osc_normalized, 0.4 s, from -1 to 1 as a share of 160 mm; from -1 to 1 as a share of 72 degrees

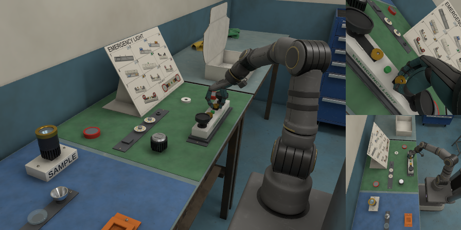R 369 -267 841, -1 0 -100, 99 14 -1, 18, tips 13 23 104, 19 53 104, 5 54 105. Base. Camera 59 757 1357, 38 -80 -47, -90 -44 1

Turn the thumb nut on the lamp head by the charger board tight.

[-0.004, -0.002, 0.005, -0.002, -0.004, -0.564, 0.92, -0.004, -0.013, 0.011, -0.002, 0.007, 0.002, 0.000, 0.000, 0.000, 0.000, 0.000, 0.000]
